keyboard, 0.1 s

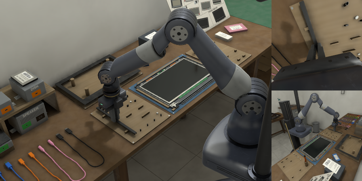R -154 983 1117, 0 100 0, 72 0 70, 10. Camera 1816, -4 60 80, 100 7 0

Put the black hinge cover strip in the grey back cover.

> r4 x3
